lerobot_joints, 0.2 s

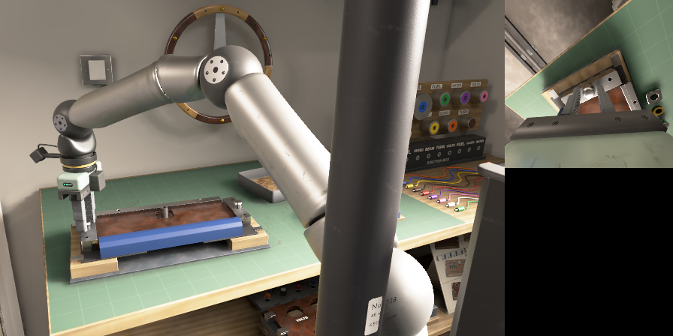R joints -12 47 29 71 -23 68 -19, 600 301 923, 0 0 -100, 88 -48 0, 32. Torso joints 467. Base. Camera -287 352 1333, 84 -43 -32, -44 -90 2
{"j1.pos": -11.9, "j2.pos": 47.4, "j3.pos": 29.2, "j4.pos": 70.5, "j5.pos": -22.7, "j6.pos": 67.5, "j7.pos": -19.4, "grip.pos": 29, "t1.pos": 466.9, "forward.pos": 0.0, "left.pos": 0.0, "turn_left.pos": 0.0}

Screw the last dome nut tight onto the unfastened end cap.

{"j1.pos": -9.0, "j2.pos": 48.8, "j3.pos": 35.1, "j4.pos": 70.4, "j5.pos": -27.4, "j6.pos": 68.8, "j7.pos": -46.3, "grip.pos": 29, "t1.pos": 466.9, "forward.pos": 0.0, "left.pos": -0.2, "turn_left.pos": 0.0}
